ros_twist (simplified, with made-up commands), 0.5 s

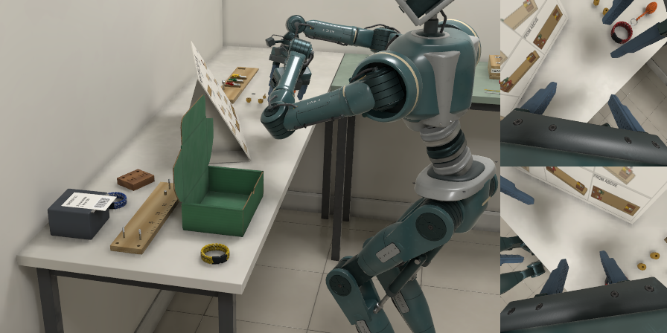R 591 -118 920, 5 36 -93, 99 -14 0, 58. L 507 -25 921, 39 -25 -88, -54 -84 0, 94. Base. Camera -758 1943 1739, 53 -74 -41, -81 -58 0

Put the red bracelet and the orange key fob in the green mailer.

right_twist: {linear: {x: 0.000, y: 0.000, z: 0.000}, angular: {x: 0.00, y: 0.00, z: 0.00}}
right_gripper: {position: 0.058}
left_twist: {linear: {x: 0.000, y: -0.001, z: 0.000}, angular: {x: 0.00, y: 0.00, z: 0.00}}
left_gripper: {position: 0.094}
cmd_vel: {linear: {x: 0.096, y: -0.162}, angular: {z: -0.135}}
